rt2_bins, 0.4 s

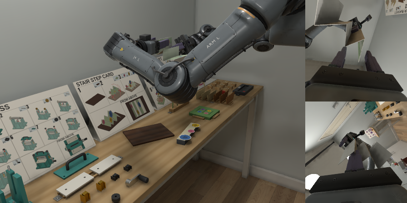R 524 -31 1200, -1 100 0, -53 -1 -85, 0. L 533 65 1242, 0 -100 6, 100 1 3, 57. Base. Camera -125 979 1396, 57 -74 -35, -80 -60 -3

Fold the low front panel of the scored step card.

0 128 128 128 128 128 128 251 134 132 131 141 134 131 99 128 128 128
